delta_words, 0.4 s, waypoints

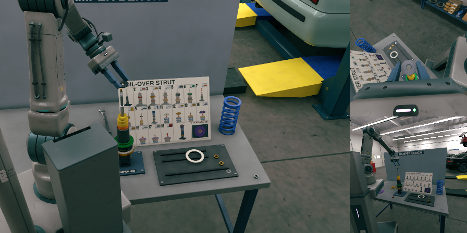R -151 631 992, 65 71 -28, -40 0 -92, 42. Base. Camera 1053, 4 62 79, 100 -6 0

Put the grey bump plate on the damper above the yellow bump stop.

R left 3 down 81 tipaway 0 close 5 B500500500
